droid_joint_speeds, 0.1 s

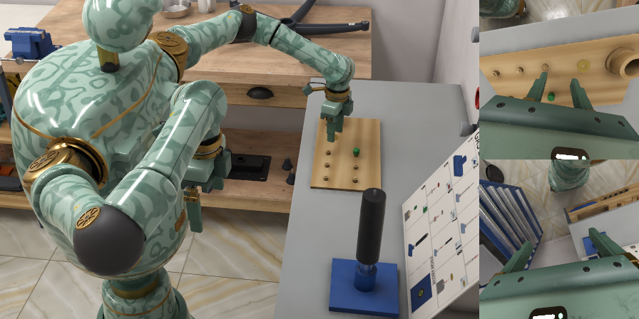R joints 119 46 -84 134 -99 117 -130, 282 -162 360, 0 0 -100, 0 100 0, 110. L joints 77 76 -97 79 112 -77 11, 410 548 64, 1 0 -100, 25 97 0, 46. Torso joints 422. Base. Camera 610 -969 1099, -25 76 -60, 96 28 -4

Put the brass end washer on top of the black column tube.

[0.00, 0.00, 0.00, 0.00, 0.00, 0.00, 0.00, 0.00, -0.19, -0.07, 0.06, -0.59, 0.21, 0.11, -0.61, 0.58, 0.000, 0.000, 0.000, 0.00]
